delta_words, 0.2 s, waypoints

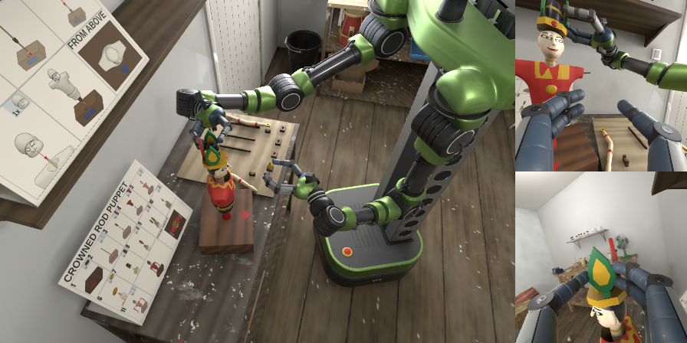R -150 702 638, 13 -15 -98, -97 17 -16, 30, tips 0 -24 146, 12 22 146, -12 23 146. L 15 880 670, -88 -20 44, 45 -1 89, 46, tips 0 32 146, 12 -31 147, -12 -31 146. Base. Camera 1877, -3 80 60, 100 4 0

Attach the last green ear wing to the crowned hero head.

R down 6 close 15t500513496i500489497m500491498 L right 0 open 1t500500499i500500500m500500500 B500500500
